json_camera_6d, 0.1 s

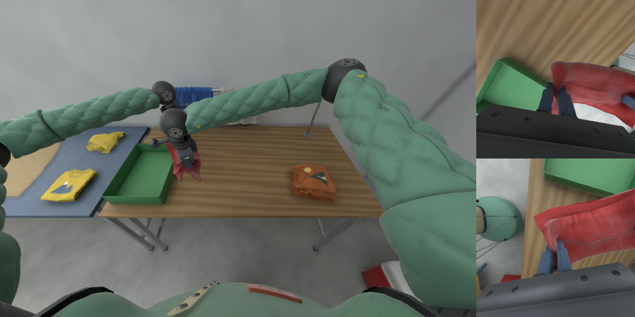R -200 21 641, -6 60 79, -42 -74 53, 8. L -276 -95 751, 5 76 64, 42 57 -71, 12. Base. Head 0 46. Camera 730, 0 -69 -73
{"right": {"position": [-0.200, 0.021, 0.641], "rotation": [-0.905, 0.303, -0.298, -0.421, -0.737, 0.529], "gripper": 0.008}, "left": {"position": [-0.276, -0.095, 0.751], "rotation": [0.905, -0.309, 0.293, 0.422, 0.566, -0.708], "gripper": 0.012}, "base": [0.000, 0.000, 0.000], "head": [0.000, 0.803]}

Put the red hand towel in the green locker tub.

{"right": {"position": [-0.200, 0.021, 0.641], "rotation": [-0.904, 0.306, -0.300, -0.424, -0.735, 0.529], "gripper": 0.005}, "left": {"position": [-0.276, -0.095, 0.751], "rotation": [0.903, -0.311, 0.296, 0.426, 0.565, -0.707], "gripper": 0.008}, "base": [-0.010, 0.041, -0.001], "head": [0.000, 0.802]}
